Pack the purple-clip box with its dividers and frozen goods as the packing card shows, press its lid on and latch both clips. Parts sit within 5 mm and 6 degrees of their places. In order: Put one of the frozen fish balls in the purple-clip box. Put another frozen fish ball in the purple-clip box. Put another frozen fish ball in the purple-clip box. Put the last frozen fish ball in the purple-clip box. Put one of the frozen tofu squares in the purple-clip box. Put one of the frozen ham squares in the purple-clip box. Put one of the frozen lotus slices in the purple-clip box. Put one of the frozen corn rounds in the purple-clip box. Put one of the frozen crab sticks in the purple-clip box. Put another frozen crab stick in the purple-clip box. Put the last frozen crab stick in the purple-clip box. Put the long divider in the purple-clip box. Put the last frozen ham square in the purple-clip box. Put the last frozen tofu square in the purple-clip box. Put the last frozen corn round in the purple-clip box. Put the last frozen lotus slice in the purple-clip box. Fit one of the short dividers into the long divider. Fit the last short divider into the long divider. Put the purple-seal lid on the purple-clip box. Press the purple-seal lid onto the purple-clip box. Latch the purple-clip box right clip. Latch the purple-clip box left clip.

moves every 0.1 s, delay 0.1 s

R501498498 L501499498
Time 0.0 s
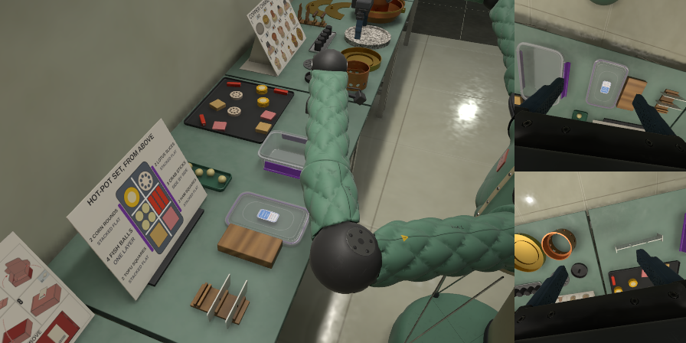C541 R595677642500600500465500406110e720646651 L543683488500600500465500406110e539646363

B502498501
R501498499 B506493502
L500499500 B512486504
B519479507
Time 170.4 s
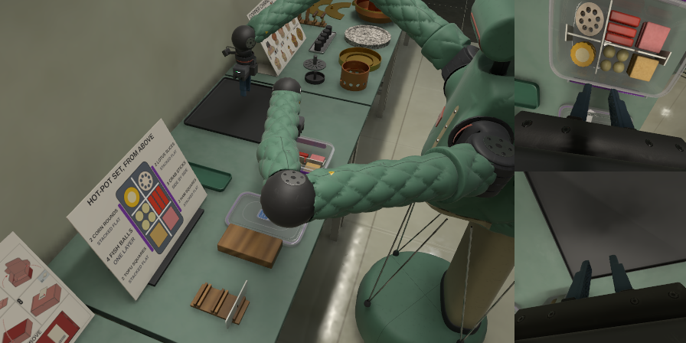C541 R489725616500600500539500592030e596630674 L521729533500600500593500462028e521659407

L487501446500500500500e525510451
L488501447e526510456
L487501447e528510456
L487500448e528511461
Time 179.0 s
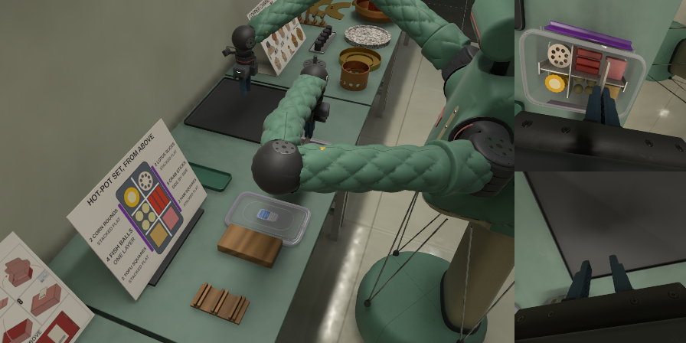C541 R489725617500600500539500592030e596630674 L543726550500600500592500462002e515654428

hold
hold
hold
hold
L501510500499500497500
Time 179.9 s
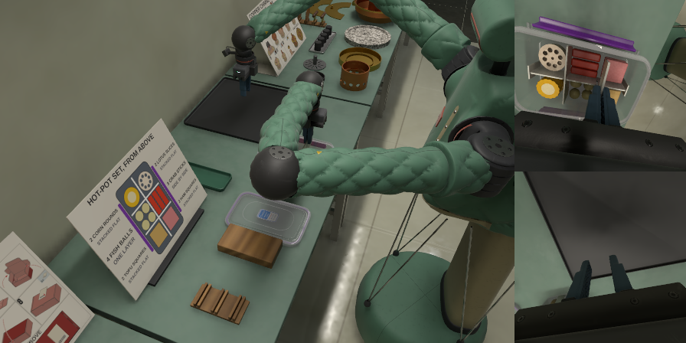C541 R489726617500600500539500592030e596631674 L543734550505600498592494462002e514659430

L502514499
L502512499
L501512499e498508502
L501512499500500502500
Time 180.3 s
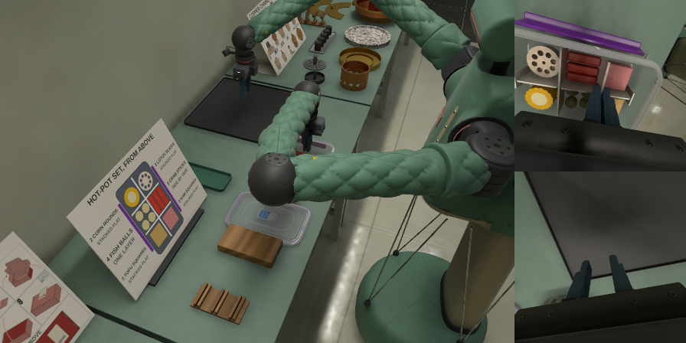C541 R489725617500600500539500592030e596630674 L543742550507600497592493462002e513664430

L501511499501500503500
L502511499502500504500
L501509499502500505500
L501505499502500504500
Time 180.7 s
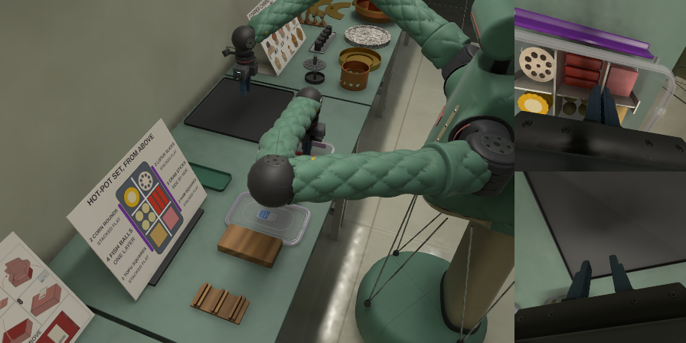C541 R489726617500600500539500592030e596630674 L543747550503600499592497462002e512666431

L501501499501500501510
L501499499500500500507
L500498499
hold
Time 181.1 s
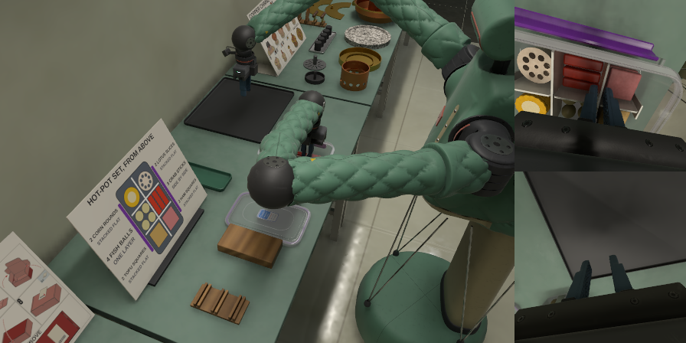C541 R489725617500600500539500592030e596630674 L543749550500600500593500462008e512667431

hold
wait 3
L502499498
hold
hold
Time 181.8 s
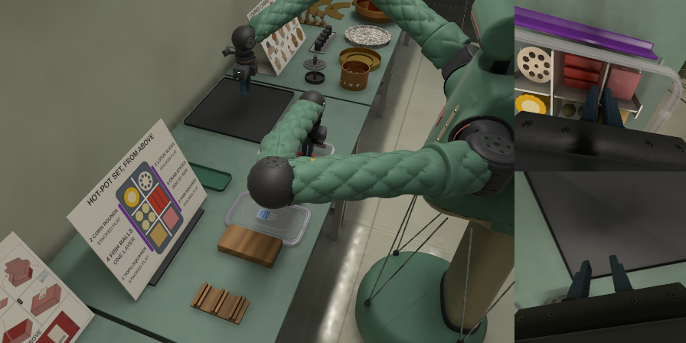C541 R489725617500600500539500592030e596630674 L543749549500600500593500462008e512667431

hold
L501487499
L501474499
L500462498500499500500e504480496
L499457495500497500492
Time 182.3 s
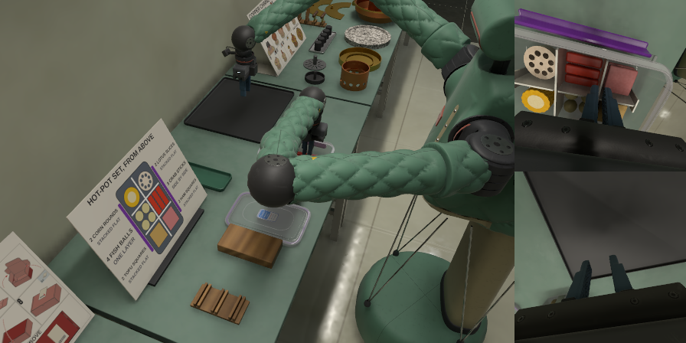C541 R489726617500600500539500592030e596630674 L543744549500600500592500462008e513664430

L494465487500491500500
R502498497500500500470 L489481478500485500500
R508499488 L487495473500483500500
R516498477e494496494 L487502473500482500500
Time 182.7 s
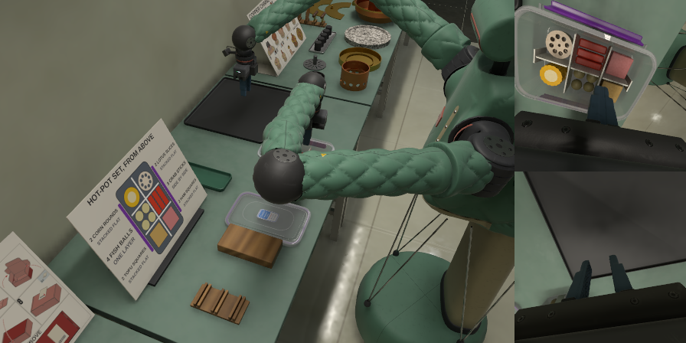C541 R490725616500600500539500592030e596630674 L541730544500600500597500474000e516656422

R524497468 L488505474500482500500
R529496462 L488505474500482500500
R531496458 L488505474500482500500e510505474
R532497458 L487504474500482500500
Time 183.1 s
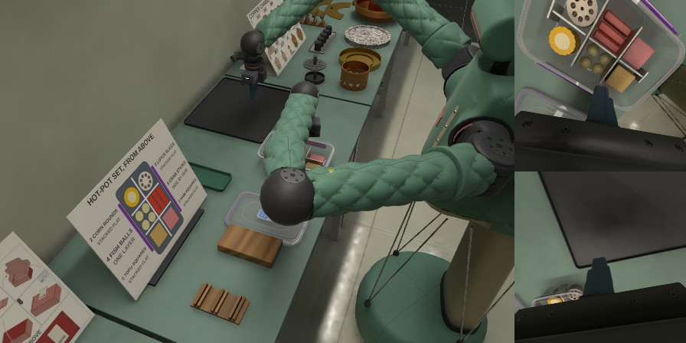C541 R499725604500600500539500592000e597626673 L535732533500600500600500502000e520658409

R532498459e491491487 L487504474500482500500
R532497458 L487506474499482500500
R531496458500499500500 L487505475499482500500
R532497459 L487505475500482500500
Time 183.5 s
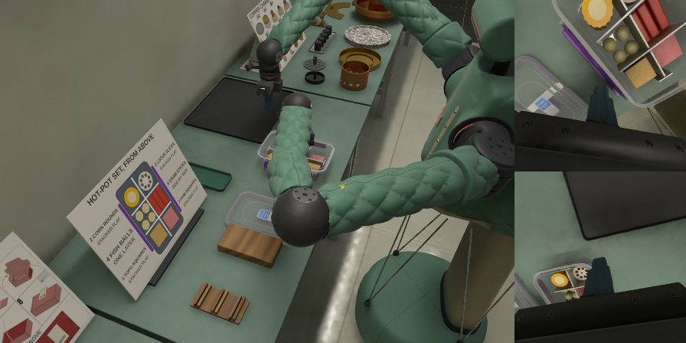C541 R512724585500600500539500592000e595620668 L528735522500600500596500529000e525660397

R532497459 L487504475500482501500
R532497460e487491480 L488504476500483501500
R532497460e486490477 L488504476500483500500
R530499462e485494479 L488504475499482500500
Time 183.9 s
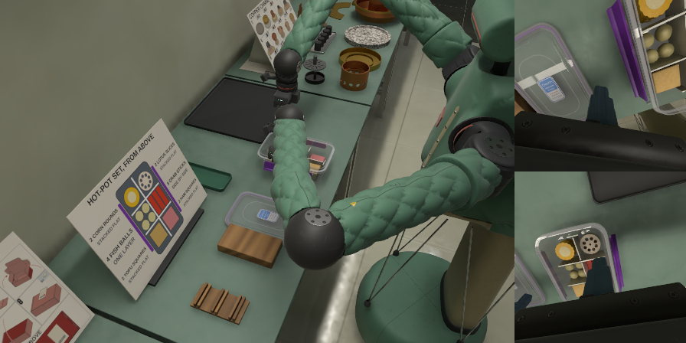C541 R526724566500600500538500593000e592615660 L522737510500600501584500554000e531663386

R522505472e484500483 L488504475499482500500
R513511485 L488504476500482500500
R507508494 L487504477500482501500e512506484
R503502499 L487505476500482501500e513503484
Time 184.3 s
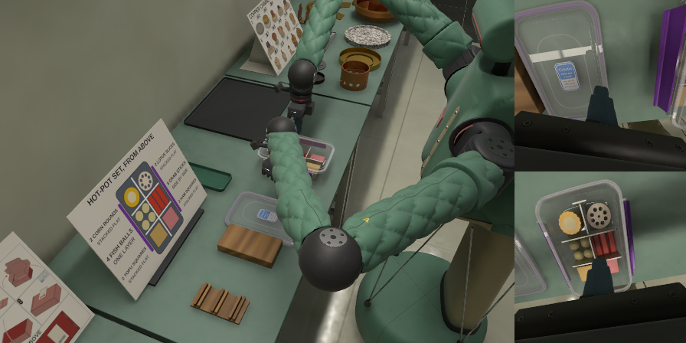C541 R535726554500600500538500593000e587612653 L516740499500600500566499575000e538665377

L488504476500483500500e512505486
L489505477499483500500
L492509483499488500500
L495513489500492500500
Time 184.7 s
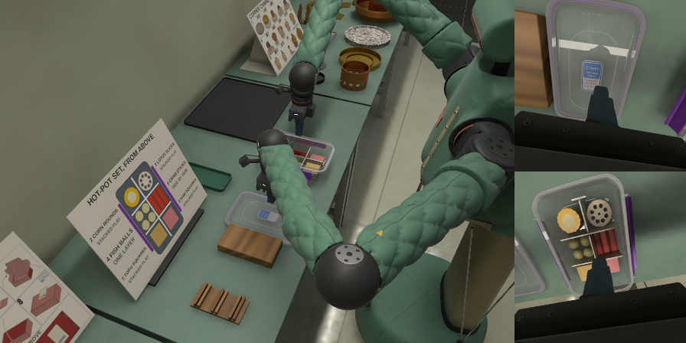C541 R536727553500600500538500593000e586612653 L510743489500600500544500590000e544667369

L498509496
hold
L502499501
hold
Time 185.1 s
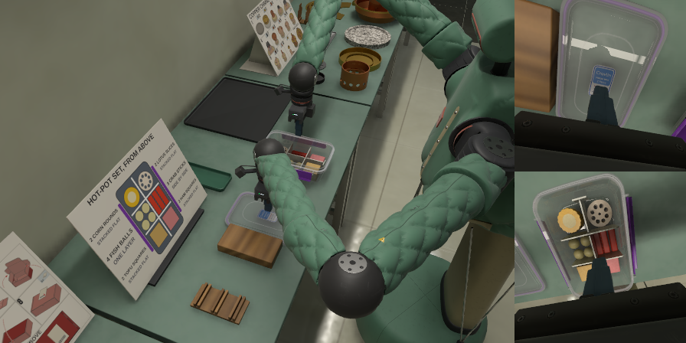C541 R535727553500600500538500593000e586612653 L508747486500600500537500593000e545669367

hold
hold
hold
L501498502
hold
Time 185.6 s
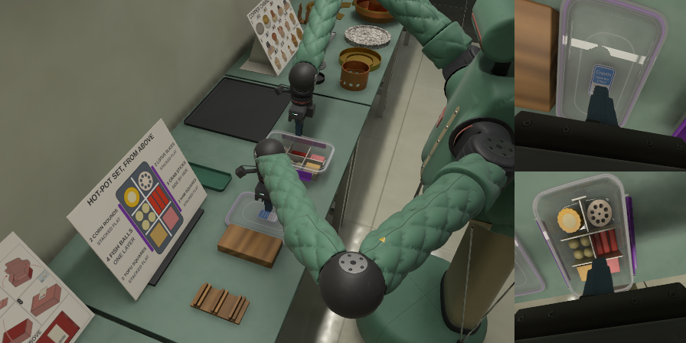C541 R535727553500600500538500593000e586612653 L509747485500600500538500593000e546669367

L501498502
hold
hold
L501507501
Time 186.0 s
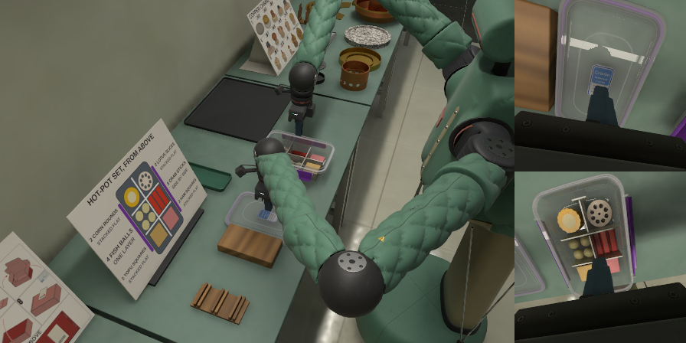C541 R535727553500600500538500593000e586612653 L509747486500600500538500593000e545669367

L501514501
L501514501
L501509500
R502499501 L501507500
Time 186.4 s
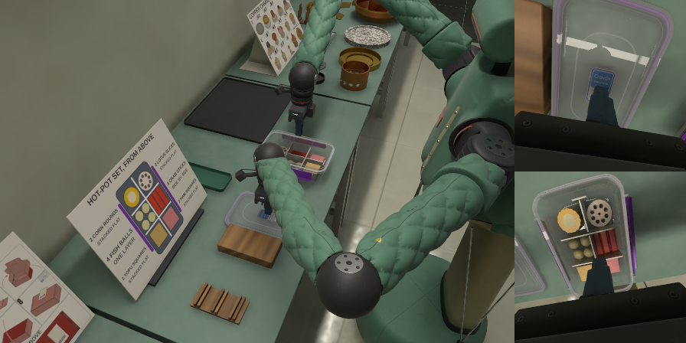C541 R535727553500600500538500593000e586612653 L509752486500600500538500593000e544671368

L501506501
L501504501e496500504
L502502502
L504502507
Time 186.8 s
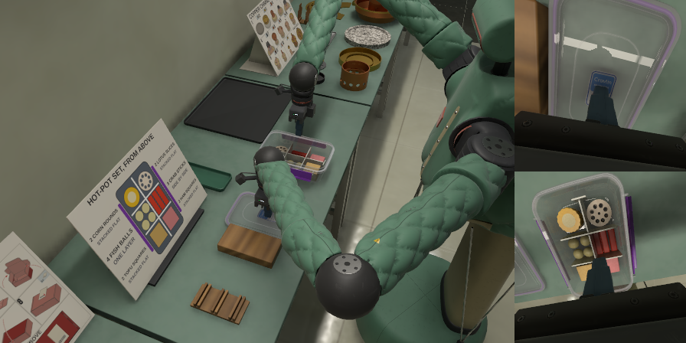C541 R536727553500600500538500593000e586612653 L508754486500600500538500593000e544671368

L506502513
L507502515
L508502516
L509502516500500500500
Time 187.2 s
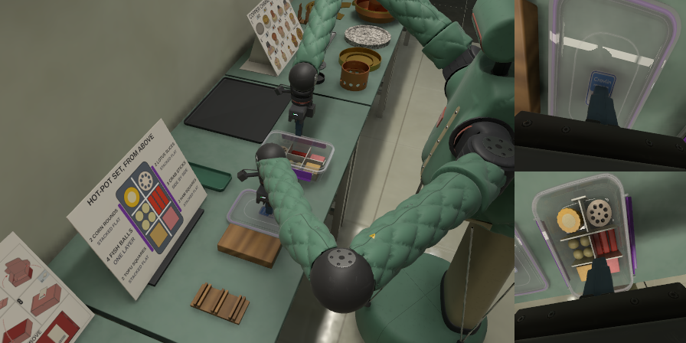C541 R535727553500600500538500593000e586613653 L510754490500600500538500593000e541671371

L508502514
L505502509
L503500504
L502492501
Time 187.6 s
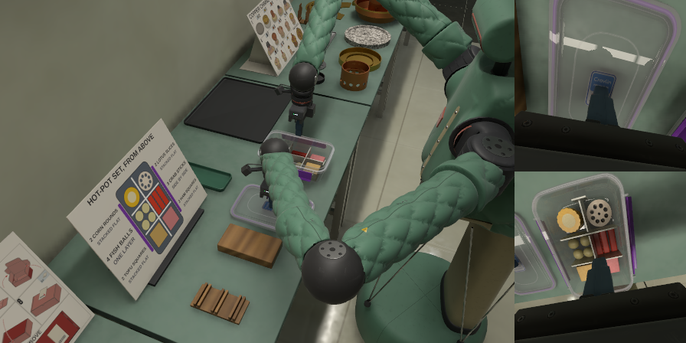C541 R536727553500600500538500593000e586612653 L512754495500600500538500593000e538671375

L501483501e500493500
L501477501e500490501
L502478501
L502485500
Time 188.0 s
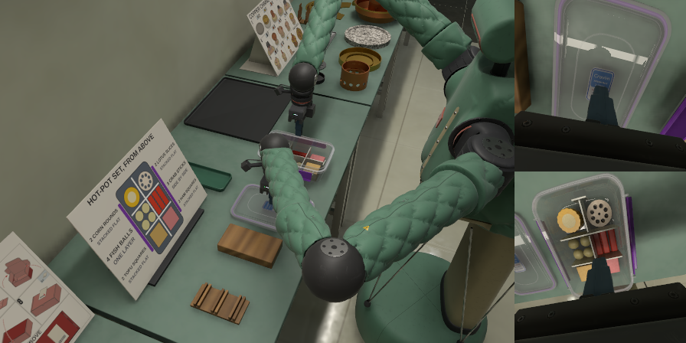C541 R535727553500600500538500593000e587613653 L512749496500600500538500593000e539668375

hold
hold
hold
R497500490 L495500488
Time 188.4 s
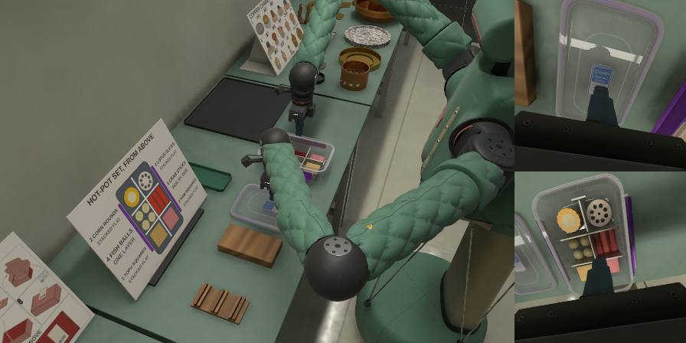C541 R536727553500600500538500593000e586612653 L513746495500600500538500593000e539667374

R493501477 L490501473
R489503465 L485502459e522507475
R485504459 L482503454e525506473
R484504456 L484503460e521504479
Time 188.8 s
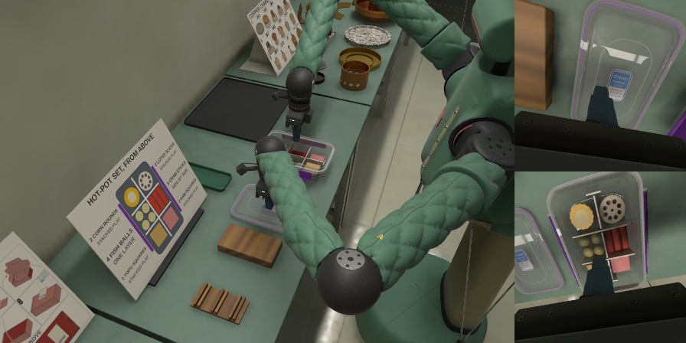C541 R532728544500600500538500593000e579613645 L508747485500600500538500593000e546669366

R485506457 L490502472
R486510461e472512460 L495498486
R488516467
R493526480 L501498501
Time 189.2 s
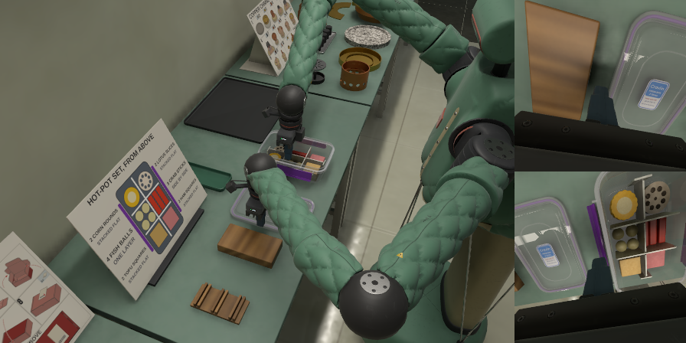C541 R524731525500600501538499593000e568616628 L502748471500600500538500593000e554670358

R498533493
R500530499
R501523500
R502513501
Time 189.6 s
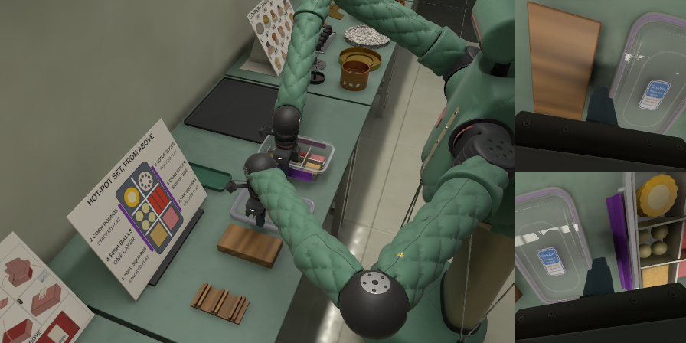C541 R522744519500600500538500593000e561623620 L502748471500600500538500593000e554670358

hold
hold
hold
hold
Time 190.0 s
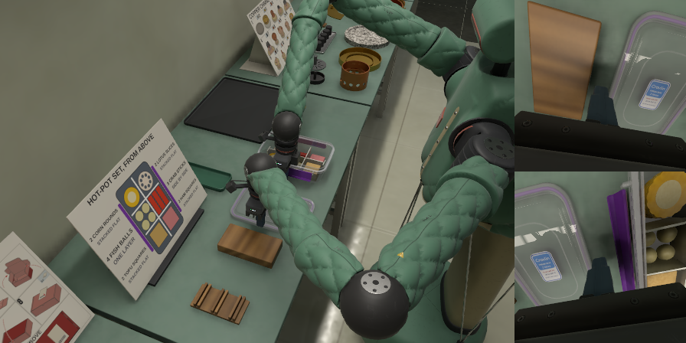C541 R522748519500600500538500593000e560625619 L503748471500600500538500593000e554670358

hold
R501507499 L501508502
R500516498 L502516504
R500519497 L503518504500501500500
R500515498 L503515503
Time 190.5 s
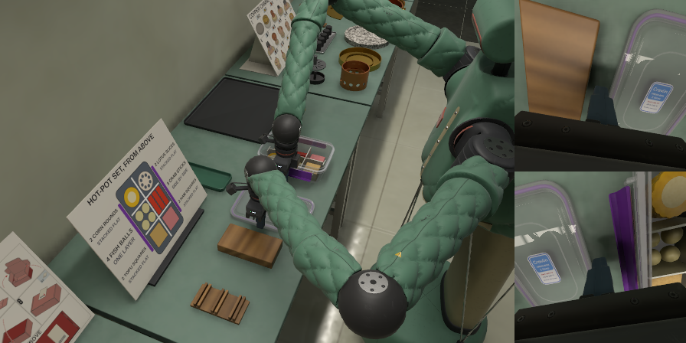C541 R522752519500600500538500593000e558627618 L503752472500600500538500593000e553671359

R500510497 L503510504
R500505496 L503505505
R500502496 L503502505
R499500496e495506492 L503499505
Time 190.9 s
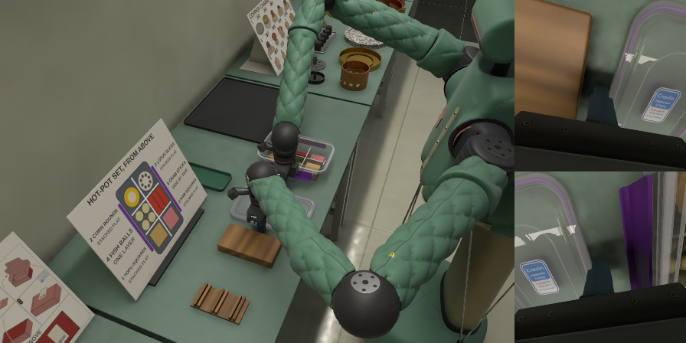C541 R521757517500600500538500593000e556630616 L503757473500600500538500592000e552673360

L503498504
R500497498 L502497503
R501492498 L502491503
R501484499 L502483503
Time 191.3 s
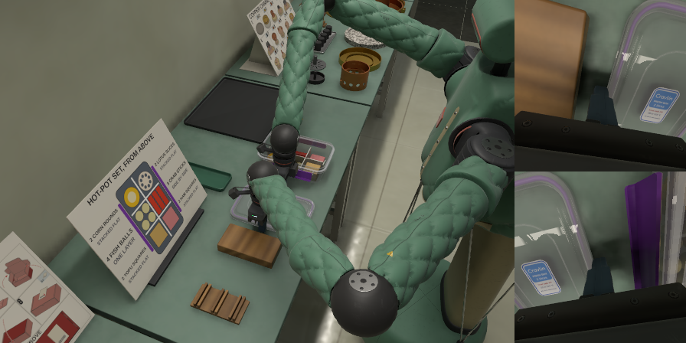C541 R521757516500600501538499593000e555630614 L504757474500600500538500592000e551673361

R501473499 L502474503
R501465498 L502466502
R501462499 L502461503e501488500
R501460500 L502460504e499486503
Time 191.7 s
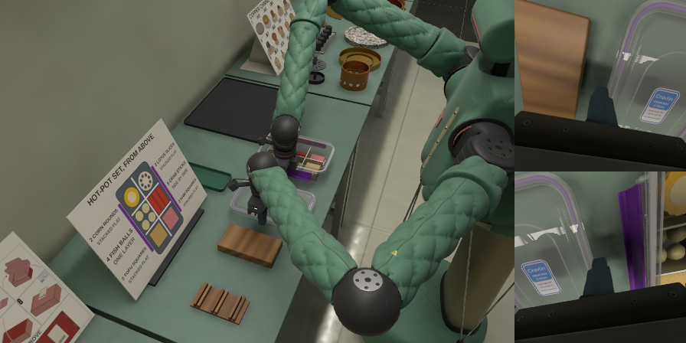C541 R521748516500600501538499593000e558625616 L504748474500600499538501592000e552671360

R503462506 L505462510e496488505
R505465514 L508465518e491488510
R510476525 L512476529
R514487534 L516487539
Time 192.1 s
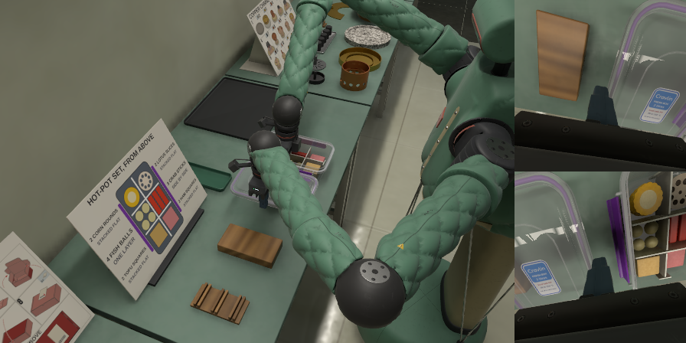C541 R522732520500600501538499593000e565617622 L505732477500600499538501592000e551664362

R516495539e516499533 L517495543
R516499540 L518499544
R516500538 L518500542
R517500538 L518501542e474495534
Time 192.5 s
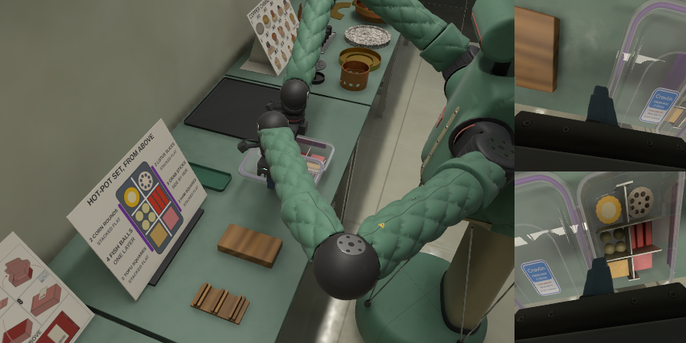C541 R529730536500600501538500593000e574614637 L511730494500600499538501592000e541661373

R517500539 L518500543501500500500
R516500539e521506533 L518500543
R516500539e522506532 L518500542
R516500539e523507532 L518501542
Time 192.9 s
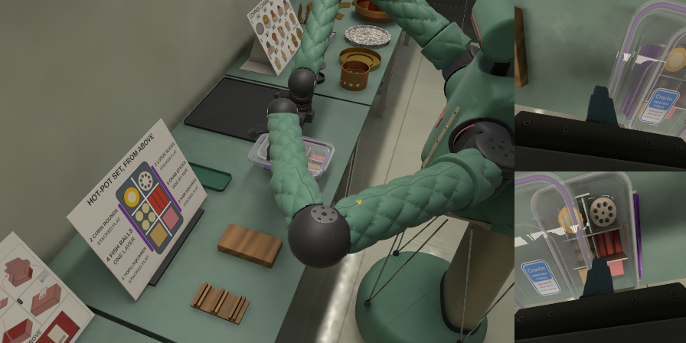C541 R536731553500600501538500593000e585614652 L518731511500600499538501593000e531658388

R514501533 L516500537
R512500526 L513500530
R507499514 L508499518
L504498507
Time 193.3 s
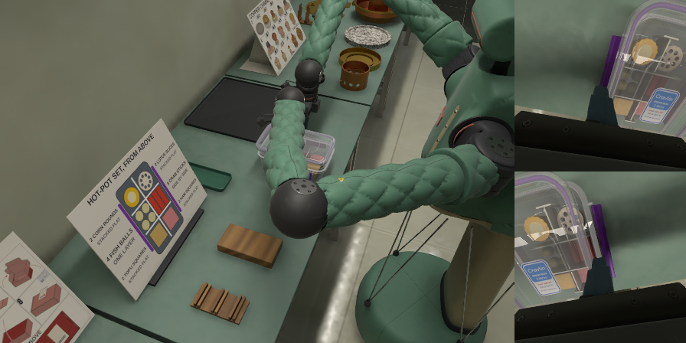C541 R542732568500600500538500593000e595615665 L524732526500600499538501592000e523656403

hold
hold
hold
hold
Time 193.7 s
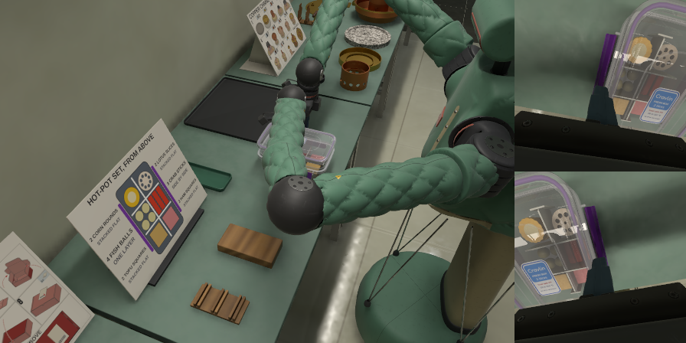C541 R542732570500600501538499593000e597616666 L525732528500600499538501592000e522656404

R501507499 L502507503
R501514499 L502514502
R501514498 L502515502
R501510498 L502510502
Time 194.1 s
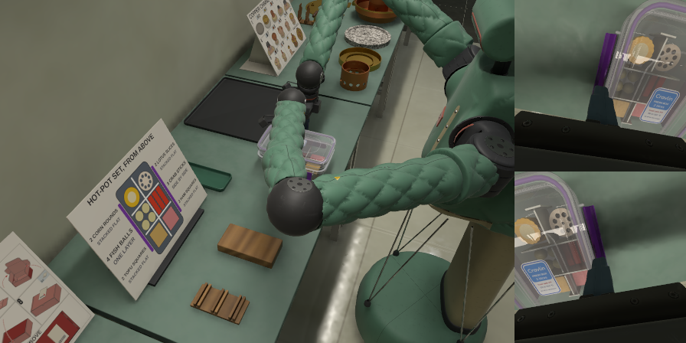C541 R542735570500600501538499593000e595617666 L525735528500600499538501592000e522658404

R501505498
R501500499 L502499501
R503498502 L500498498e501499498
R504498506e503513510 L499499495e502501496
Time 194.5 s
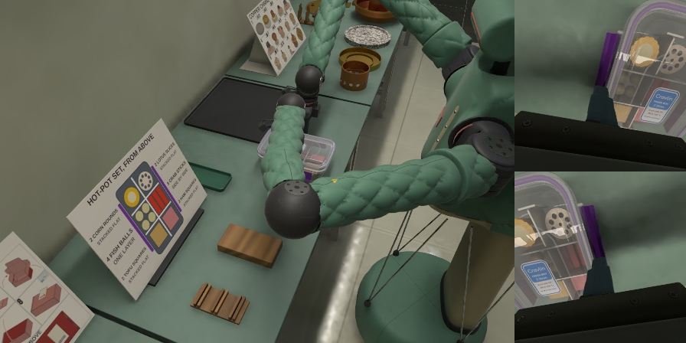C541 R542738570500600501538499593000e594619665 L525738528500600499538501592000e522660404

Re501513510 L499498495
hold
hold
hold
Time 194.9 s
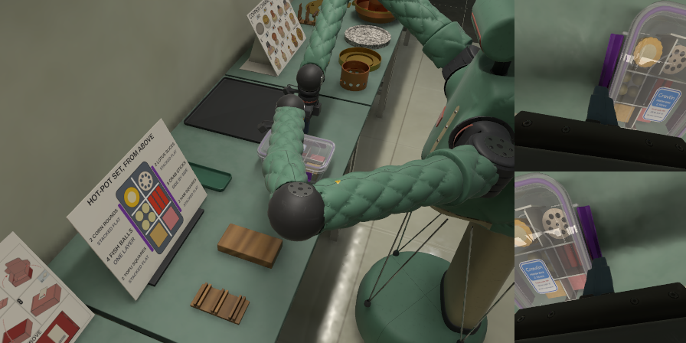C541 R543738571500600500538500593000e595621668 L524738526500600500538500592000e523659402

R501485501
R501473501499498502540
R501478502498493505500
R501492503497488508500
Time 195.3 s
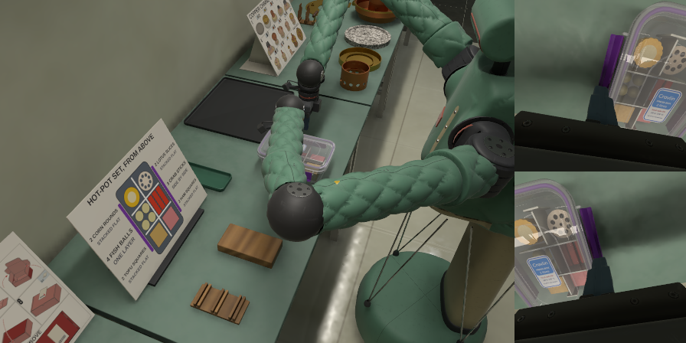C541 R543733571499600499537501593000e598619670 L524738526500600500538500592000e523659402

R501500503496486510500
R500502503495485510500e512513517 L500497501
R500503503495485510500 L501486502
R501503503496485510500 L503475504500502500500
